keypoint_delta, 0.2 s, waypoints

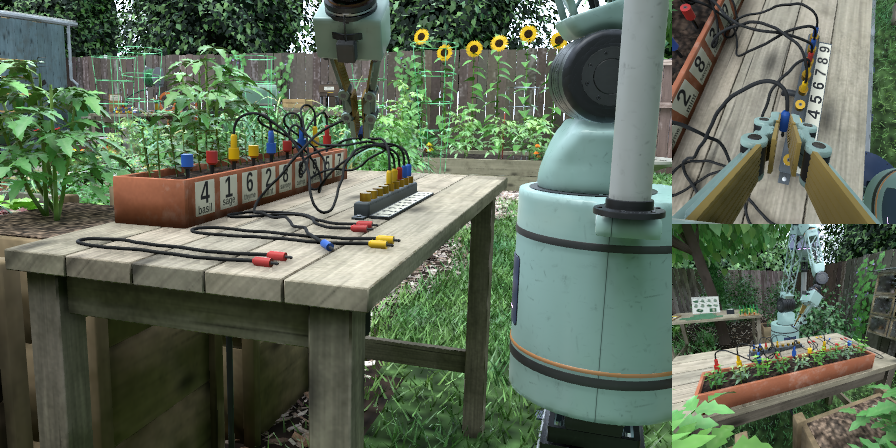R 49 51 1361, 10 83 54, 97 5 -26, 11. Camera 228, 0 18 98, 100 -1 0

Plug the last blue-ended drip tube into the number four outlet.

R507528526545489507522486507
